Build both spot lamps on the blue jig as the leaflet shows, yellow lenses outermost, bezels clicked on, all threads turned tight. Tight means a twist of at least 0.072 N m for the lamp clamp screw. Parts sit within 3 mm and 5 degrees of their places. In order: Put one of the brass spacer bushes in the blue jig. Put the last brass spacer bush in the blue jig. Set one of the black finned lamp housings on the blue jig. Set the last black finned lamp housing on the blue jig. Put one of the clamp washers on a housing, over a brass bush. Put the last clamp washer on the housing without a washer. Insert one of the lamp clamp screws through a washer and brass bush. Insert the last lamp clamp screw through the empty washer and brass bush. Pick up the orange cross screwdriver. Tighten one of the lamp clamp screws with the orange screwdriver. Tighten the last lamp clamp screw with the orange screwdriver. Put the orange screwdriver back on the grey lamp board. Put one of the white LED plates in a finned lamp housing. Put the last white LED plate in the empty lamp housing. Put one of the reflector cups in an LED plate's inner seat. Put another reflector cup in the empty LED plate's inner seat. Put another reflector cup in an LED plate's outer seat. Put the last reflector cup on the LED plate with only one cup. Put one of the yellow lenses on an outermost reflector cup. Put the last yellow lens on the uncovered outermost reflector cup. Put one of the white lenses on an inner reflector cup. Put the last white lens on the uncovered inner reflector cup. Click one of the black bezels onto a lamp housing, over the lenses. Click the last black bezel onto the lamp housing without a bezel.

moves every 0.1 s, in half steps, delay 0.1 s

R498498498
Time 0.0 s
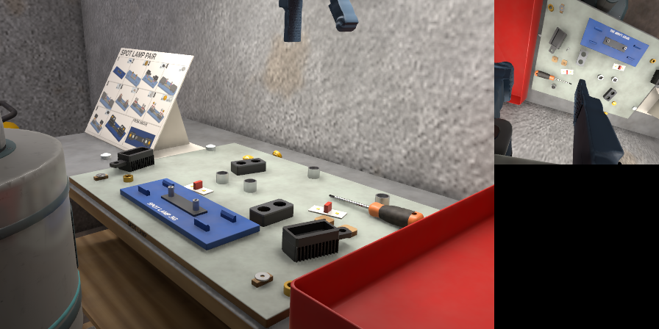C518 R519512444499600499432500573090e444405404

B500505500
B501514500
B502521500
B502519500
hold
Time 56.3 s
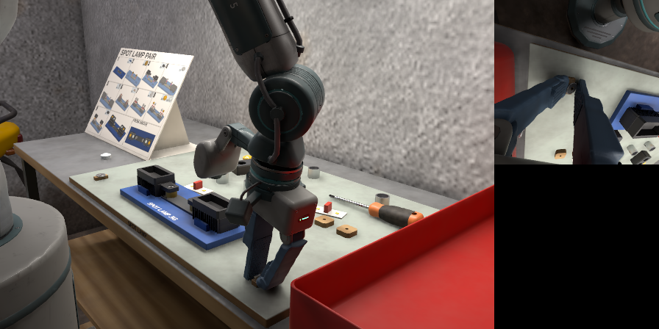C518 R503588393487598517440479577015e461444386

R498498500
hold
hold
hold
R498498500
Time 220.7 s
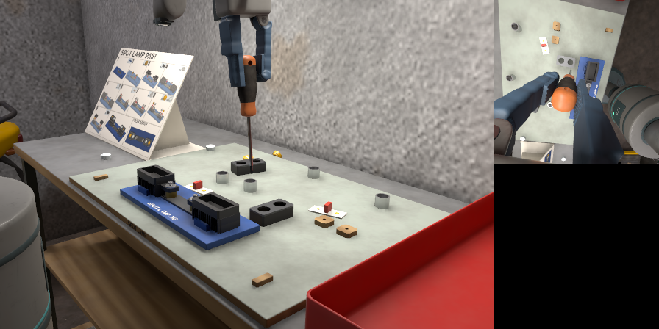C518 R496530443507599488419499441031e407430424

R444502480509428512500
R444506480508434510500
R450516480508452506500
R460524486505470503500
R477522491500486502500
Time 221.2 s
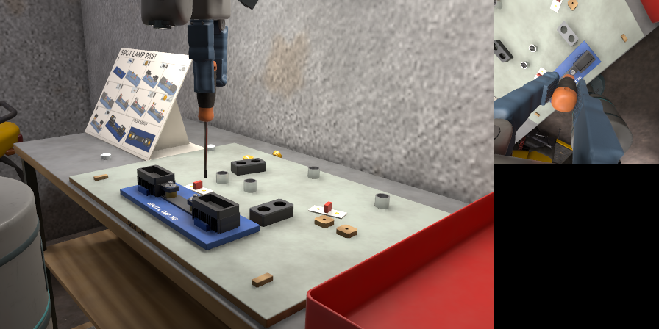C518 R482532438500600499468499405031e398427420

R491514498500496500500
R498506500
hold
hold
hold
hold
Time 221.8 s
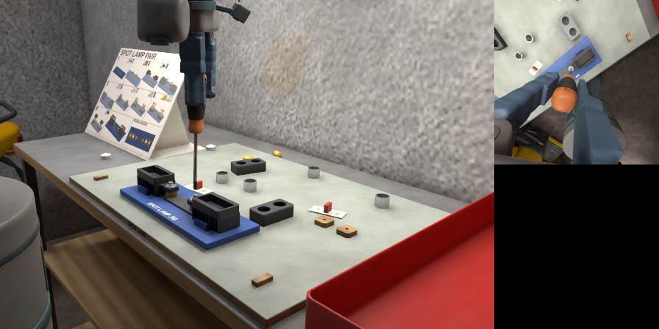C518 R480536437499600500474500403031e397427419

hold
hold
R498498500
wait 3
R500500500
R500506500
R498510498
R496510499500508500500
R487504497500548500500
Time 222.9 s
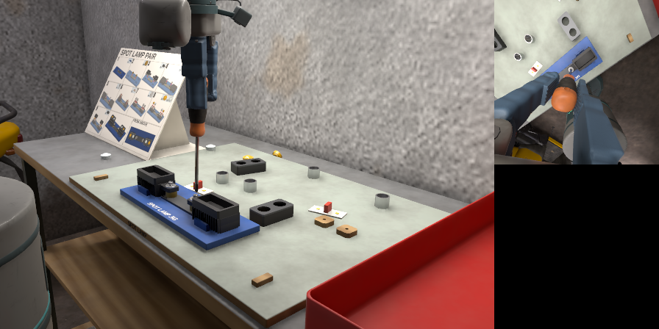C518 R480538437499600500474500403031e399427420

R481500496500590500500
R477498497500610500500
R476498501500612500500
R477498507500612502500
R480498511500614502500
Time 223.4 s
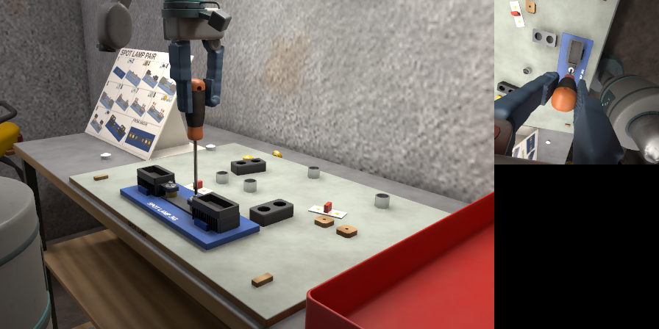C518 R476539436500600500413500450031e395427419

R483498514502614502500
R486498518502614500500
R490498519500614500500
R494498520500614500500
R499498521502614500500
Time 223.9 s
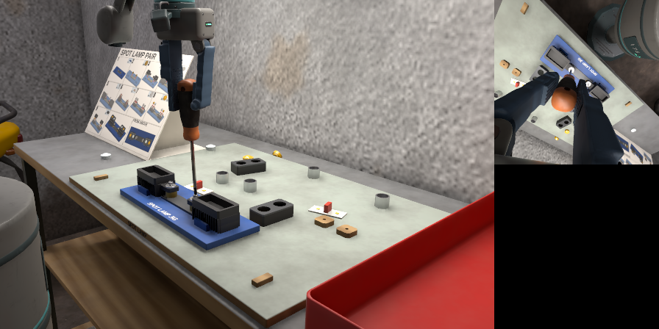C518 R472539441500600499415500553031e393426419

R502498520502614500500
R508498519502614502500
R512498516502612500500
R515498511500612500500
R516496509500614500500
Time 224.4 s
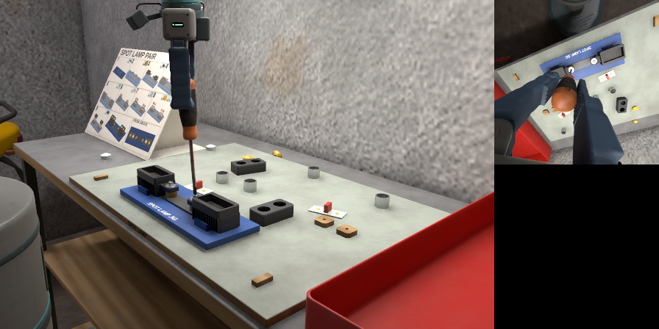C518 R474539446499600500518501598031e397427421

R519498504500614498500
R518498498500614498500
R517498494500614498500
R516498490500614500500
R515498486500614500500
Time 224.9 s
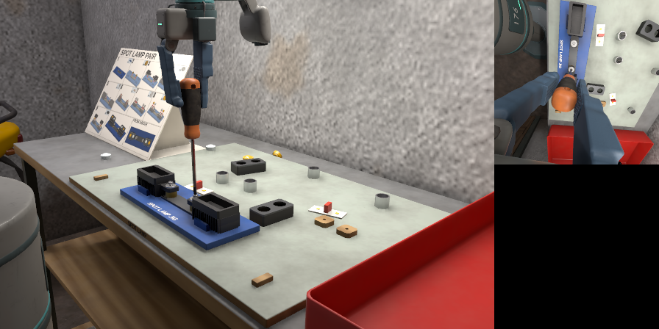C518 R480539446499600500595501530031e401428422

R511498483500614500500
R506496480500612498500
R502496481498604500500
R501498487498566500500
R499498496
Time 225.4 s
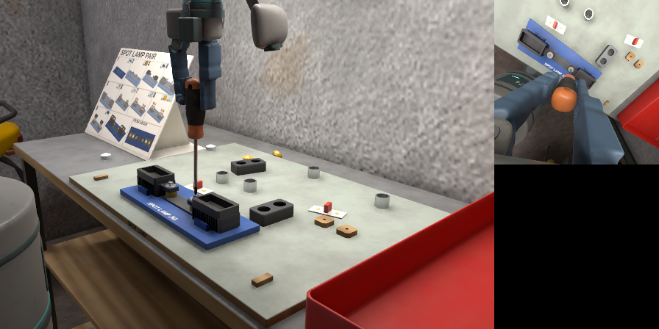C518 R483539442499600500580501440031e402428422

hold
hold
hold
R498498500
R498500500
hold
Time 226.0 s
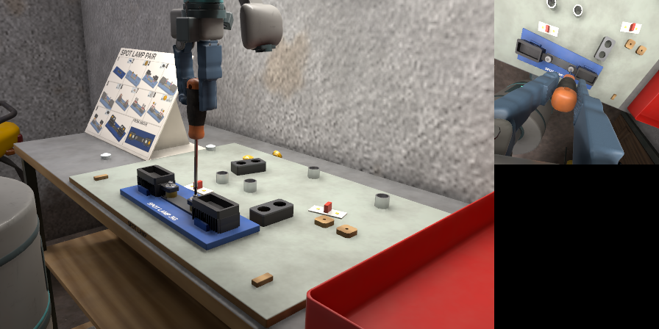C518 R483539442499600499574500432031e403428422

R498496498
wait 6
R498498500
R498500500
R498500498500502498500
R498498500500500500500
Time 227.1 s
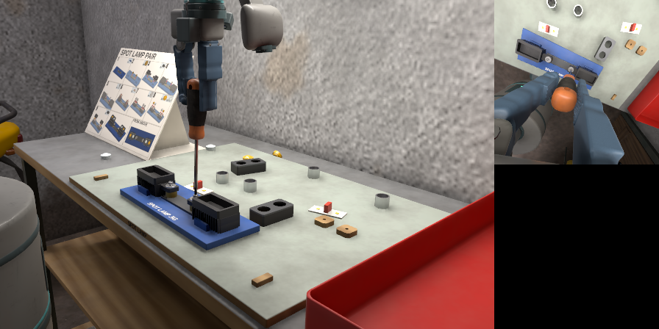C518 R483539442499600500573500432031e403428422

R498498500
hold
R496496499500500498500
hold
hold
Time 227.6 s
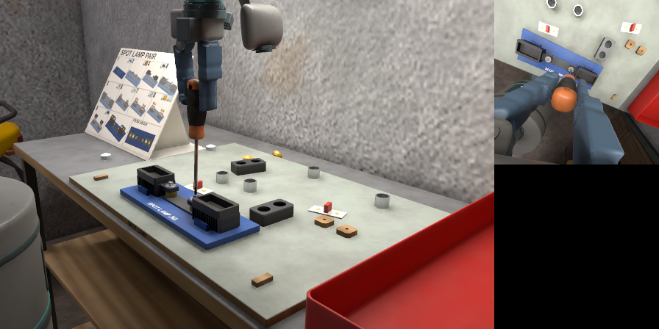C518 R483539442499600499574500432031e403428422

hold
R500492500500498500500
R498488502500488500500
R496488509500452500500
R493492516500414500500
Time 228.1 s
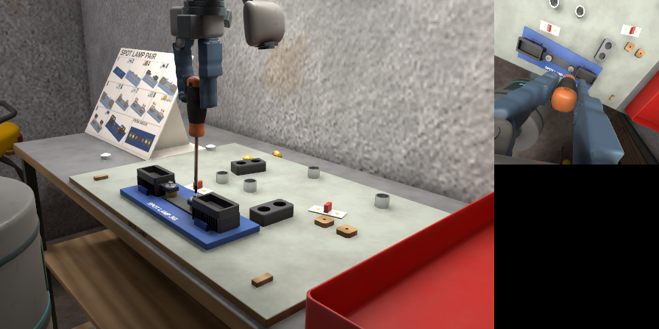C518 R483538442499600499579500439031e402428422

R490496519500396500500
R487498517502392500500
R483496514502390500500
R480496511502388500500
R477496507502388500500
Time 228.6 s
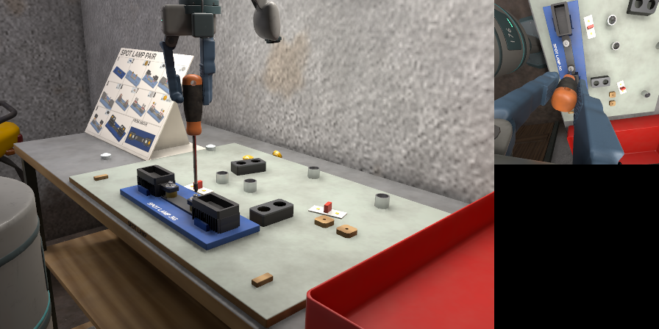C518 R480537447500600499590500544031e400427422

R476498503500388500500
R477498499500388500500
R478498495500388500500
R479496488500388502500
R482496486500388502500
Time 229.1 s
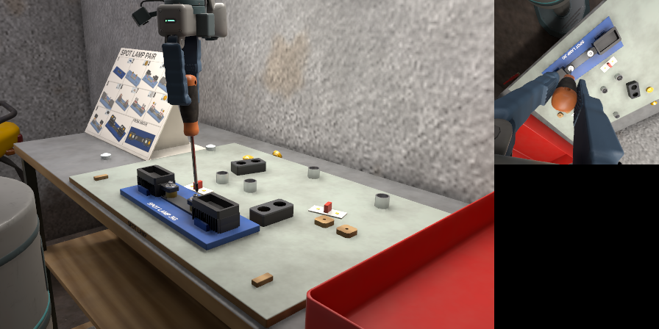C518 R475537446500600500515500599031e396427421

R486498483500388500500
R489498480498388498500
R493498479498388500500
R497498478498388500500
R501498479500388500500
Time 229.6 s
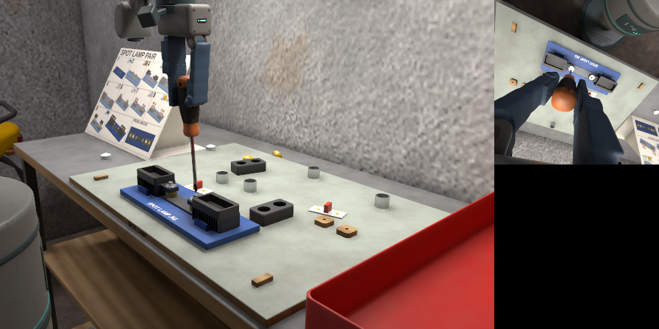C518 R472537442499600500421499561031e393426419

R506496480500388500500
R511496483500388500500
R513498487498388498500
R516498490498388498500
R517498492500396498500
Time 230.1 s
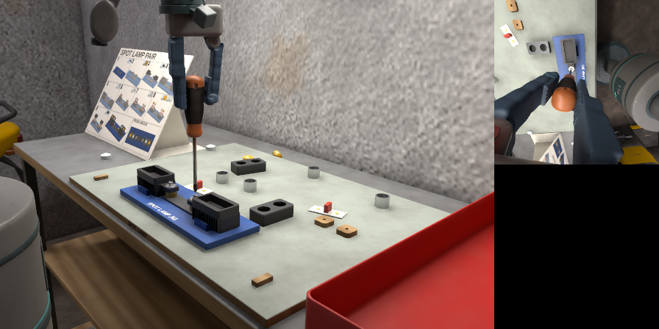C518 R475537437499600500408499460031e394426419

R509502496500436500500
R500504500500478498500
R498504500500496498500
R496504501500506500500
R488504503502546500500
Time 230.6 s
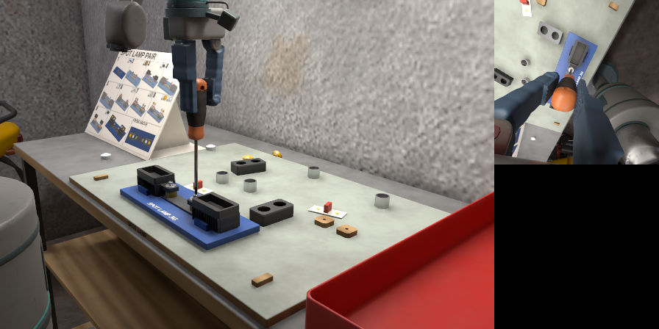C518 R477539436499600499431499428031e397427419

R480502504500590498500
R477502509500610498500
R482502512502614500500
R485502516502614500500
R490502519502614500500
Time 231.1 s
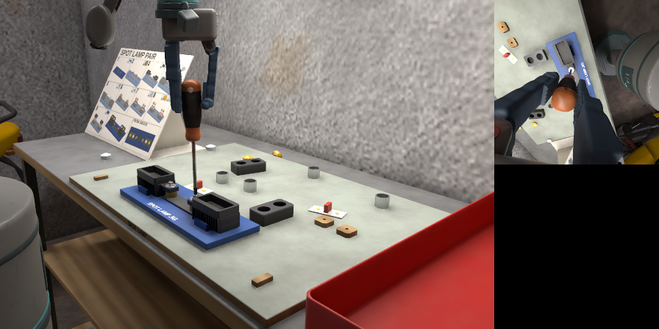C518 R473539439499600499400500507031e394426419

R492500520502614500500
R496500519504612499500
R500500520503612497500
R506500519502614498500
R510498518502614498500
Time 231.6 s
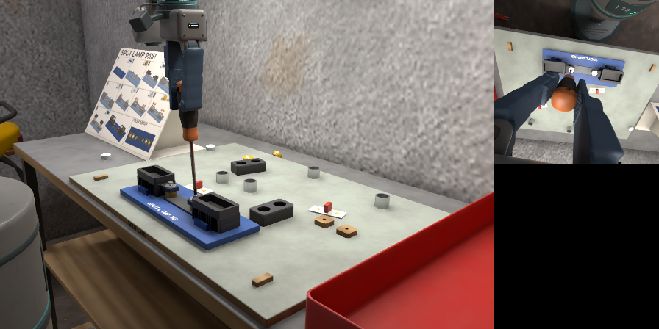C518 R472539444499600499458501591031e394426420

R513498513502612498500
R517498511502612498500
R518498506502612498500
R519498502501612496500
R520498498501612496500
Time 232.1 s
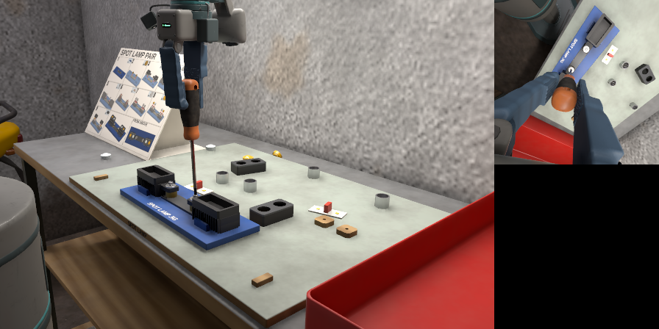C518 R477539447499600499560502580031e399427422

R519498494500612498500
R516498490500612498500
R513498487499612496500
R511498483499612496500
R508498480500612498500
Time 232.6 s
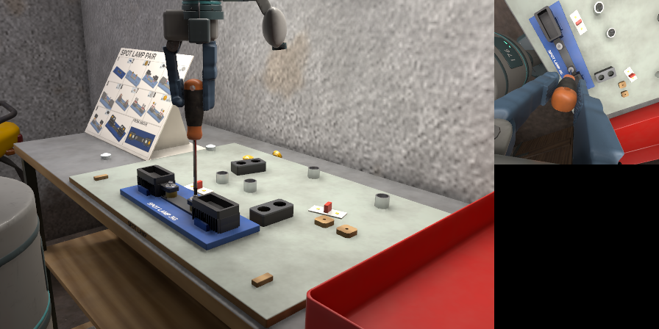C518 R482539444499600500597501475031e403428422

R504498481498606498500
R499498488498566498500
hold
hold
hold
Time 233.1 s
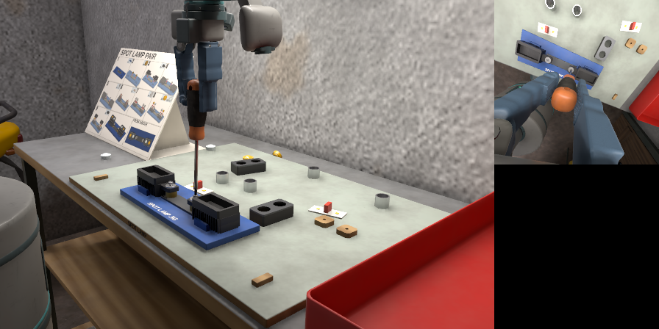C518 R483539442499600500572501431031e403428422

R498492500500498498500
R497488503500488498500
R496488509500452498500
R493492516500416500500
R490494519500396500500
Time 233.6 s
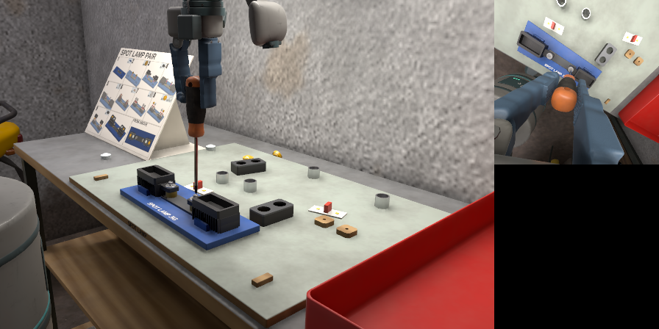C518 R483538444500600499592500460031e402428422

R486496518500390500500
R483496514500388500500
R480496511502388500500
R477498505502388502500
R476498501500390502500
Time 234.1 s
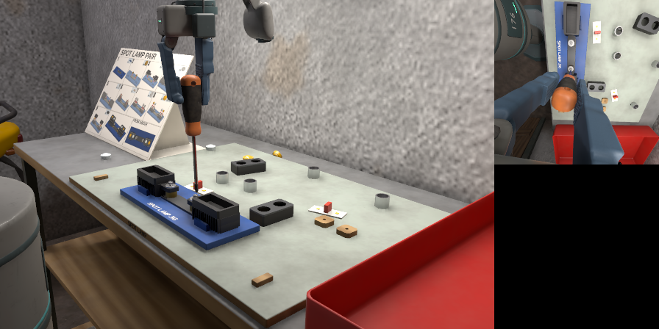C518 R479538447500600500585500552031e399427422

R479498499500390500500
R478498495500388500500
R479496488500388500500
R482496486500388500500
R486498483500388500500
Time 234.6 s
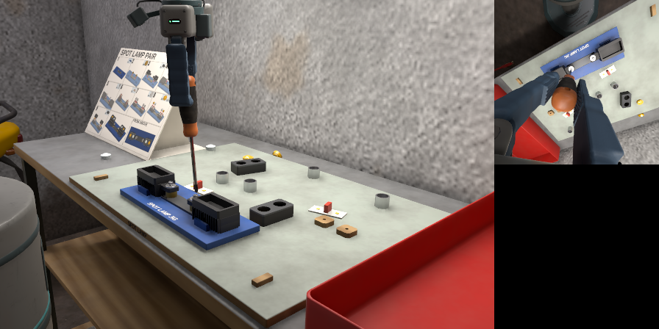C518 R474538446500600500496500600031e395427421

R490498482498388500500
R495498479498388500500
R499498478498388500500
R501498479500388500500
R506496480500388500500
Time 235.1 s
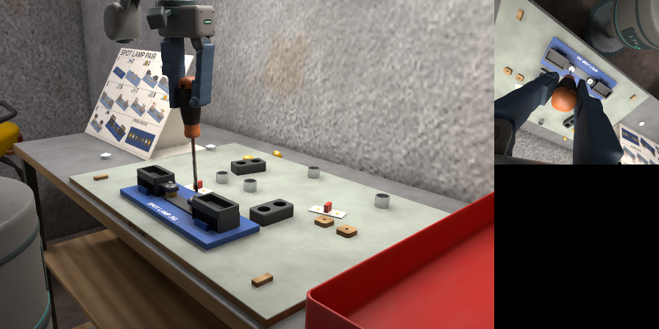C518 R473538440499600500410499544031e393426419

R511496483498388498500
R513498487498386498500
R516498490500386500500
R517500494500396500500
R510502498500436498500
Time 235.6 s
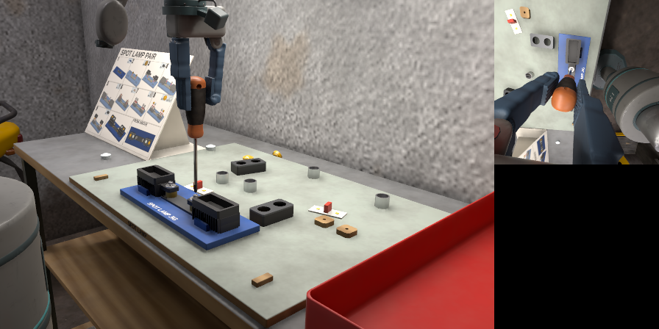C518 R477538437498600500418499443031e396427419

R500504500500478498500
R496504499500496498500
R496504499500508498500
R490502502500548500500
R483504506500590500500
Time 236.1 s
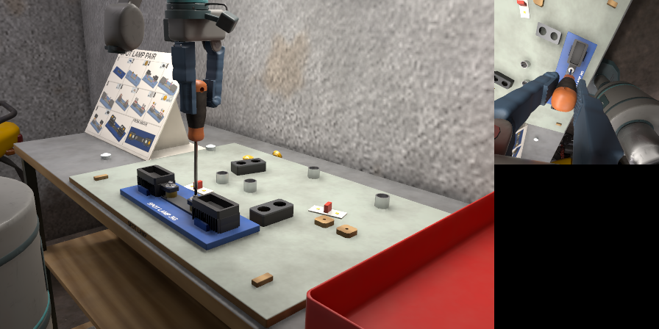C518 R477539436499600500425499433031e397427419

R479504509500608498500
R480504513502612498500
R485504516502614500500
R490504519502614500500
R494504520502614500500
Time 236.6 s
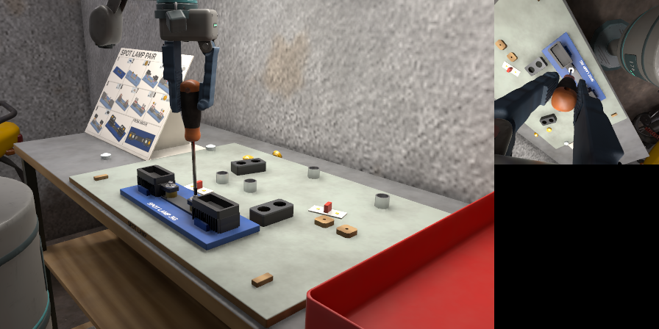C518 R473539440499600498404500529031e394426420

R496504519503614497500
R500504518503614497500
R506504517503614497500
R510500516502614498500
R514502515502614498500
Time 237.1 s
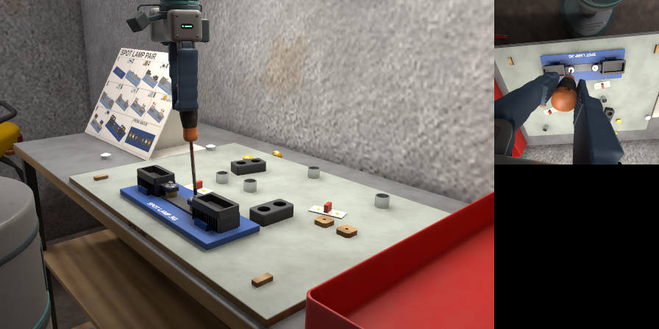C518 R473539445499600499480500598031e395427421

R515500511502612498500
R518500506502612498500
R519500502499614496500
R518500498500614498500
R517500494500614498500
